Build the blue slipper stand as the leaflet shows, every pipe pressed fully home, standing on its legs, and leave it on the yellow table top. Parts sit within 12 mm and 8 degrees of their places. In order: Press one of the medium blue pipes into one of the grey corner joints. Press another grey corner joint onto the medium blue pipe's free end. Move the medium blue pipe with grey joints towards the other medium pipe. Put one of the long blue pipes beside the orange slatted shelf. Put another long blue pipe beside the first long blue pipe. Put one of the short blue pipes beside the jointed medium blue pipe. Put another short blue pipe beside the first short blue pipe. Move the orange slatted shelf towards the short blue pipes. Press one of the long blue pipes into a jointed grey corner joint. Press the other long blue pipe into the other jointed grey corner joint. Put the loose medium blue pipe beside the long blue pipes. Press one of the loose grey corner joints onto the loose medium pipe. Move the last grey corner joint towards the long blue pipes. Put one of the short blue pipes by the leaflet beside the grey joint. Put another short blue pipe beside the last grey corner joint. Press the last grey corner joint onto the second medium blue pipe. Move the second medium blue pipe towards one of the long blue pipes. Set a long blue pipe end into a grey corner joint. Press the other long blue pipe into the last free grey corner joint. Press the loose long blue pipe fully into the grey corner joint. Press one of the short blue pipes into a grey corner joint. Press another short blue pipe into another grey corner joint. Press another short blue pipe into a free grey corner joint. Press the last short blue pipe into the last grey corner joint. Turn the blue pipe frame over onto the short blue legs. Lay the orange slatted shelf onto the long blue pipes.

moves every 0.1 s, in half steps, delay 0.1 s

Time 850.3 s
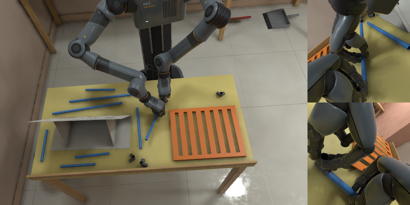C560 R488813414496599490596501472006t517531624i524555624m506553625r486543556e394743472 L495809438498600503491496600007t516466624i524443624m506440624r486458556e559696467

R504512504512500495500
R505508510510500495500e503494494
R505506512508500497500
R503510511507500498500
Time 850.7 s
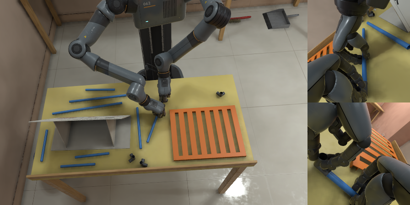C560 R488814414499600497596500472006t516531624i524555624m506553625r486543556e395741470 L495808438498600504491496600007t516466624i524444624m506441624r486458556e559696468

R503512508507498498500
R503512508
R503512508504500498500
hold
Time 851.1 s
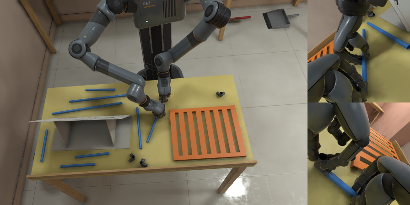C560 R488814414500600499596499473006t516531624i524554624m506553624r486543556e395741470 L495808438498600504491496600007t516466624i524444624m506441624r486458556e559696467

hold
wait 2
R502512504
R499510499501500501500m500491496
R497508492499500501500
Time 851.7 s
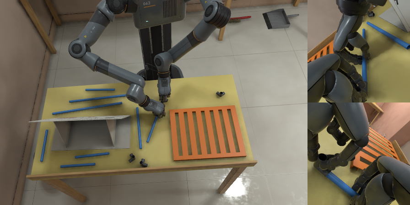C560 R488814414501600500596499473006t516531624i524554624m506553624r486543556e395741469 L495808438498600504491496600007t516466624i524444624m506441624r486458556e559696468

R493506483496500502500
R492504479
R492502482499500501500
R494502492499500501500
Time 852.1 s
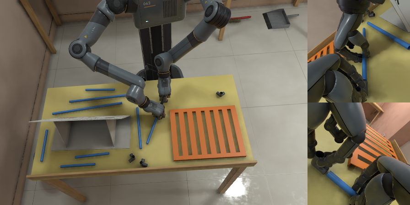C560 R487814411500600498596500473006t517531624i524555624m506554625r486543556e396741469 L495809438498600503491496600007t516466624i524443624m506440624r486458556e559696468

R499502499
hold
hold
hold
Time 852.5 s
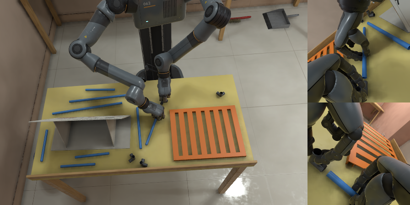C560 R487814411499600497596500473006t517531624i524555624m506554625r486543556e396741469 L495809438498600503491496600007t516466624i524443624m506440624r486458556e559696467

hold
hold
hold
hold
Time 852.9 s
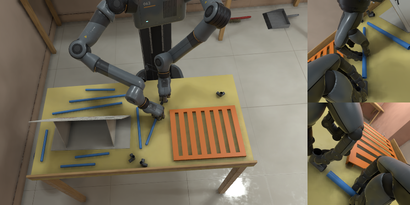C560 R487814411499600497596500473006t517531624i524555624m506554625r486543556e396741469 L495809438498600503491496600007t516466624i524443624m506440624r486458556e559696467

hold
hold
hold
hold
hold
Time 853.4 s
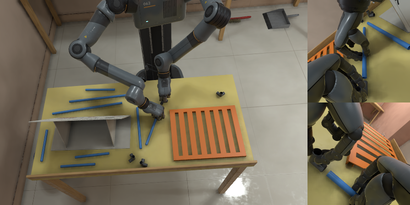C560 R487814411499600497596500473006t517531624i524555624m506554625r486543556e396741469 L495809438498600503491496600007t516466624i524443624m506440624r486458556e559696467

hold
hold
hold
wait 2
R500500503496500502500
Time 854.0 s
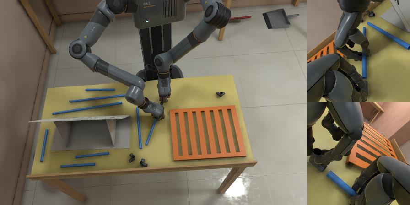C560 R487814411499600497596500473006t517531624i524555624m506554625r486543556e396741469 L495809438498600503491496600007t516466624i524443624m506440624r486458556e559696467

R502496507490500505500
R503492511485500505500
R503488511482500505500
R505488510483500507500
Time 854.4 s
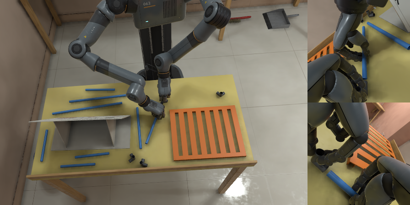C560 R487813412496599489596501473006t517531624i524555624m506554625r486543556e394742471 L495809438498600503491496600007t516466624i524443624m506440624r486458556e559696467

R505492507488500505500
R503496505
R503498505
R502500504
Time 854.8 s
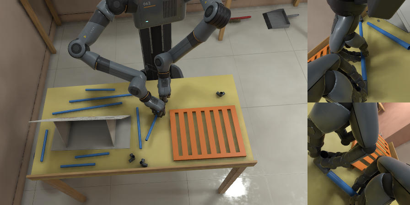C560 R488811413493598482596502473006t517531624i524555624m506553625r486543556e393743472 L495809438498600503491496600007t516465624i524443624m506440624r486458556e559696467

R502500504 Lt504480493
R500498503
R501496501
hold
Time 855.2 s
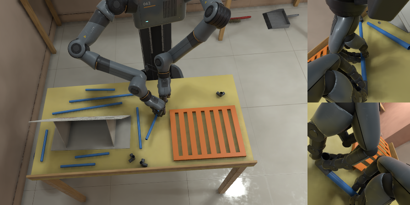C560 R488811414493598482596501473006t517531624i524555624m506553625r486543556e393743473 L495809438498600503491496600007t517465624i524443624m506440624r486458556e559696467

R500500500504498498500
R500506500512498495500
R500514500519500493500t502523492i499489495m500490495
R500514500519500493500
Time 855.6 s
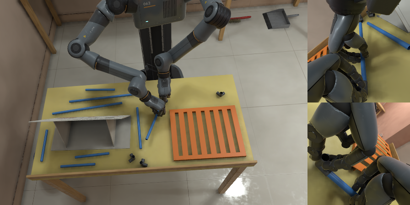C560 R488812414496599488596501473006t517531624i524555624m506553625r486543556e394742471 L495809438498600503491496600007t517465624i524443624m506440624r486458556e559696467

R503510503514500494500
R503506505508500497500
R502504507504500498500
R500506506507500498500
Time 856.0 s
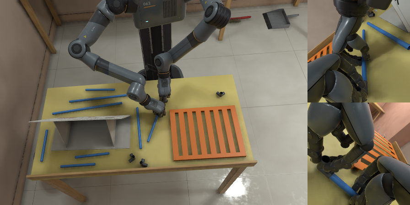C560 R489814415499600497596500473006t516531624i524554624m506553625r486543556e395741470 L495809438498600503491496600007t517465624i524443624m506440624r486458556e559696467

R500510503507500498500
R500510500
R499510501503500500500
hold
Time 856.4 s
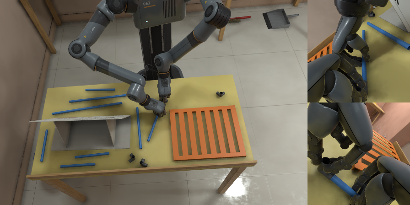C560 R489814416500600500596499473006t516531624i524554624m506553625r486543556e395741470 L495809438498600503491497600007t517465624i524443624m506440624r486458556e558696467

hold
hold
hold
hold
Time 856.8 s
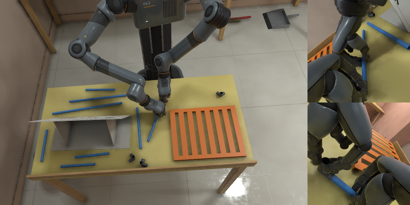C560 R489814416501600500596499473006t516531624i524554624m506553625r486543556e395741469 L495809438498600503491497600007t517465624i524443624m506440624r486458556e558696467

hold
hold
hold
hold
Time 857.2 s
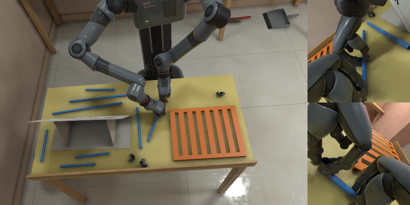C560 R489814416501600500596499473006t516531624i524554624m506553625r486543556e395741469 L495809438498600503491497600007t517465624i524443624m506440624r486458556e559696467

hold
hold
hold
hold
hold
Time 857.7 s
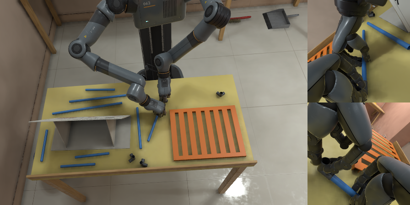C560 R489814416501600500596499473006t516531624i524554624m506553625r486543556e395741469 L495809438498600503491497600007t517465624i524443624m506440624r486458556e559696467

hold
Rt504523493
hold
Rt504525491i499489495m500490495 Lt503479492
Rt505533486i499485493m500486492 Lt504471487i499514494m500511495
R499508504t505534486i499484493 Lt504470487
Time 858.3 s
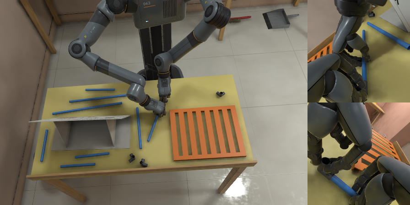C560 R489814416501600500596499473006t516531624i524554624m506553624r486543556e395741469 L495809438498600503491497600007t517465624i524443624m506440624r486458556e559696467

R500506506t505534486 L500504497i499515494
R502504510 Lm500512495
R502504513 L500506497
R502502510
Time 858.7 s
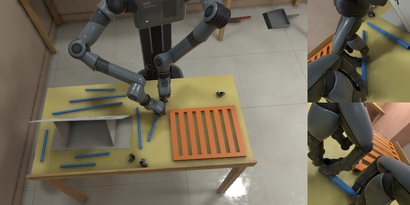C560 R489814417500600500596500473006t516531624i524554624m506553624r486543556e395741470 L495809438498600503491497600006t516465624i524444624m506440624r486458556e558696467

R503502511 L498506496
R505502512
R505502515 L500504494
L498504493
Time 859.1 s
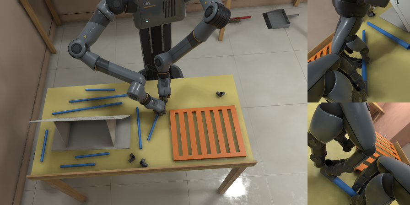C560 R489814418500600500596500473006t516531624i524554624m506553624r486543556e394741470 L495809438498600504491496600006t516466624i524445624m506441624r486458556e558696467

L500504492
Li499511495m500510496
hold
R505504512
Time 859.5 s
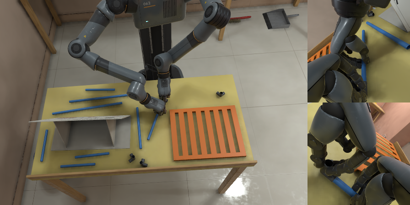C560 R489814418500600500596500473006t515531624i524554624m506553624r486543556e394741470 L495809438498600504492496600006t516466624i524446623m506441624r486458556e558696467

hold
hold
hold
R505502510 L501504493
R503502505 L501502493
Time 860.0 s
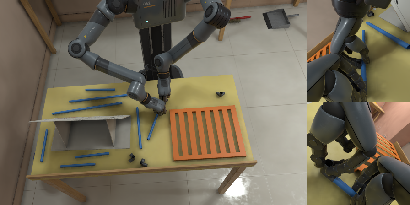C560 R489814418500600499596500473006t515531624i524554624m506553624r486543556e394741471 L495809438498600504492496600006t516466624i524446623m506441624r486458556e558696467

R501502499 L501502496e497496500
R498502493t507534486m500486493 L501500499
R498502490 L503500500t506468485
R498502490
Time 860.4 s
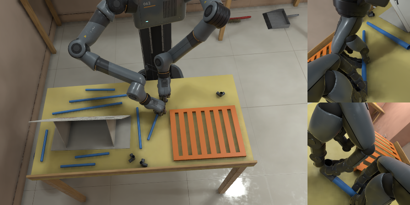C560 R489814417501600501596500473006t517532624i524554624m506553625r486543556e395741470 L495809438498600503491496600006t516465624i524444624m506440624r486458556e558695468

R498502493 Lt506470487m500513494
L500502503
Lt505472488i499515494
hold
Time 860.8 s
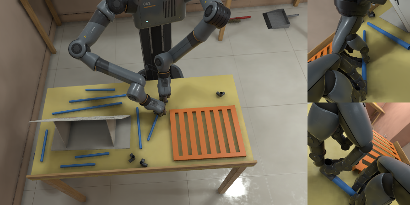C560 R489814416501600501596500474006t517532624i524554624m506553625r486543556e395741470 L495809438498600503491497600006t516463623i524443624m506438625r486458556e558696468

hold
hold
hold
hold
hold
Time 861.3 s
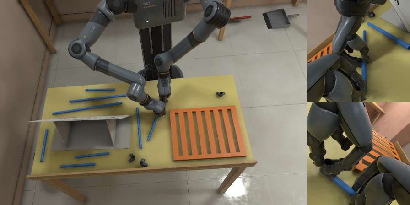C560 R489814416501600501596500474006t517532624i524554624m506553625r486543556e395741470 L495809438498600503491497600006t516463623i524443624m506438625r486458556e558696468

hold
hold
hold
hold
hold
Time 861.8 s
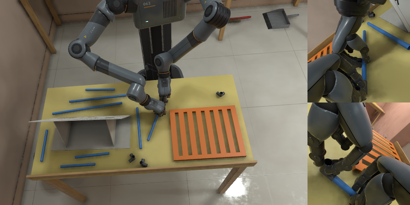C560 R489814416501600501596500474006t517532624i524554624m506553625r486543556e395741470 L495809438498600503491497600006t516463623i524443624m506438625r486458556e558696468

Rt504533486i499483492
hold
hold
hold
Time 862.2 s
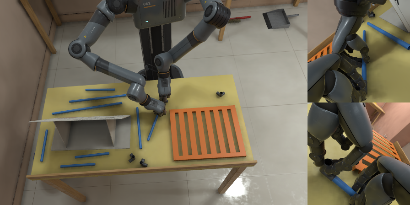C560 R489814416501600501596500474006t517532624i524554624m506553625r486543556e395741470 L495809438498600503491497600006t516463623i524443624m506438625r486458556e558696468

Lm500515493
hold
hold
hold
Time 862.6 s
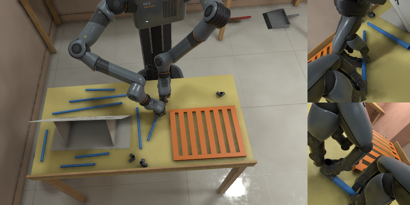C560 R489814416501600501596500473006t517532624i524554624m506553625r486543556e395741470 L495809438498600503491497600006t516463623i524443624m506438625r486458556e558696468

hold
hold
hold
hold
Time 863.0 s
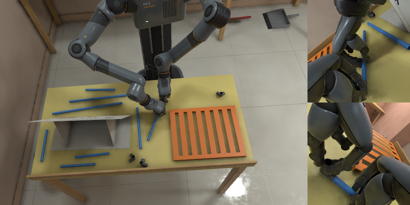C560 R489814416501600501596500473006t517532624i524554624m506553625r486543556e395741470 L495809438498600503491497600006t516463623i524443624m506438625r486458556e558696468

hold
hold
hold
hold
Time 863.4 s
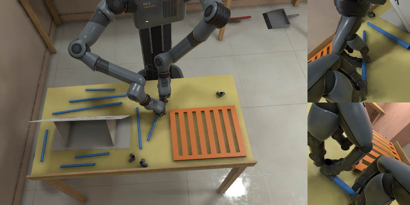C560 R489814416501600501596500473006t517532624i524554624m506553625r486543556e395741470 L495809438498600503491497600006t516463623i524443624m506438625r486458556e558696468

hold
hold
Lt506473488
hold
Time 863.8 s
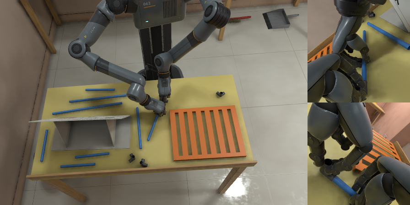C560 R489814416501600501596500473006t517532624i524554624m506553625r486543556e395741470 L495809438498600503491497600006t516463623i524443624m506438625r486458556e558696468

hold
hold
hold
hold
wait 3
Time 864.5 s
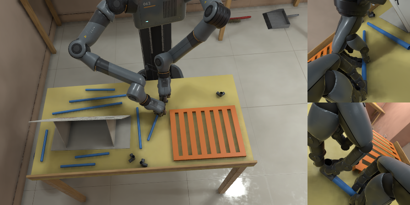C560 R489814416501600501596500473006t517532624i524554624m506553625r486543556e395741470 L495809438498600503492497600006t517463623i524443624m506439625r486458556e558696468

hold
hold
hold
hold
Rt503533486
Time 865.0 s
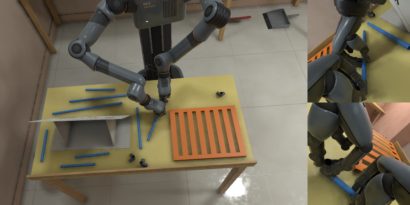C560 R489814416501600501596500473006t517532624i524554624m506553625r486543556e395741470 L495809438498600503491497600006t517463623i524443624m506439625r486458556e558696468

hold
hold
hold
Li499515493m500516492
hold
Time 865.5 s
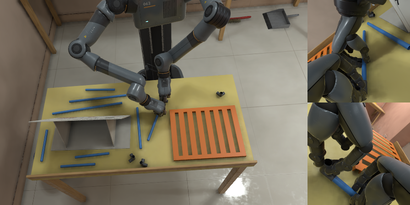C560 R489814417501600501596500473006t516532624i524554624m506553625r486543556e395741470 L495809438498600503491497600006t517463623i524443624m506439625r486458556e558696468

hold
hold
hold
hold
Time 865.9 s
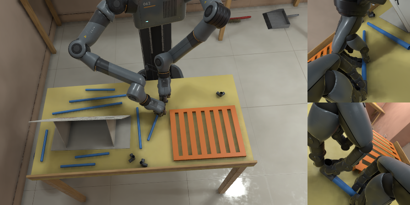C560 R489814417501600501596500473006t516532624i524554624m506553625r486543556e395741470 L495809438498600503491497600006t517463623i524443624m506439625r486458556e558696468

hold
hold
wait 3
Lt505473489
hold
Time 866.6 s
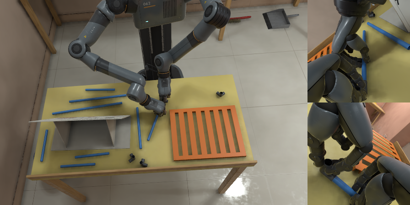C560 R489814417501600501596500473006t516532624i524554624m506553625r486543556e395741470 L495809438498600503491497600006t517464624i524443624m506439624r486458556e558696468

hold
hold
hold
hold
hold
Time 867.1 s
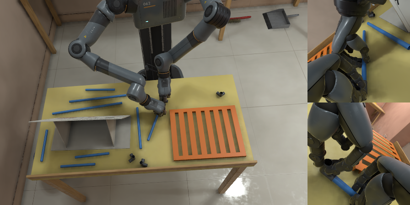C560 R489814417501600501596500473006t516532624i524554624m506553625r486543556e395741470 L495809438498600503491497600006t517464624i524443624m506439624r486458556e558696468

hold
hold
hold
hold
hold
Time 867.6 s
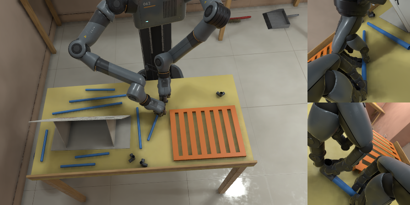C560 R489814417501600501596500473006t516532624i524554624m506553625r486543556e395741470 L495809438498600503491497600006t517464624i524443624m506439624r486458556e558696468

hold
hold
hold
hold
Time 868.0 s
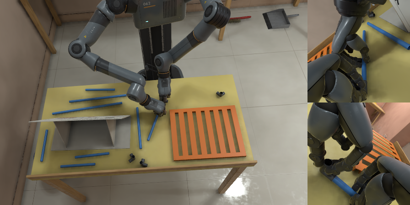C560 R489814417501600501596500473006t516532624i524554624m506553625r486543556e395741470 L495809438498600503491497600006t517464624i524443624m506439624r486458556e558696468

hold
hold
hold
hold
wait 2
